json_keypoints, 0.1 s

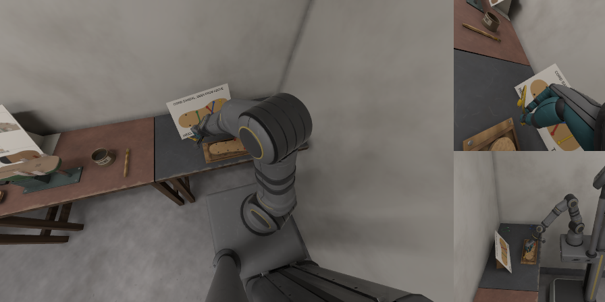R 438 165 152, 3 -5 -100, 87 50 0, 0, tips 12 35 105, 13 47 106, 6 37 55. Base. Camera 5 143 740, 49 -12 -86, -24 -97 0
{"arm": {"points": [434.7, 171.8, 272.1, 429.6, 160.3, 152.4, 447.0, 170.3, 152.4], "thumb": [12.5, 34.5, 104.8], "index": [13.3, 47.3, 106.3], "middle": [5.6, 36.9, 55.4]}, "base": [0.0, 0.0, 0.000]}

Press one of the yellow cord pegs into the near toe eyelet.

{"arm": {"points": [434.7, 172.8, 272.0, 429.5, 161.3, 152.2, 447.1, 171.4, 152.2], "thumb": [13.3, 43.0, 102.0], "index": [14.8, 37.5, 103.1], "middle": [5.6, 36.9, 56.1]}, "base": [0.0, -2.6, 0.000]}
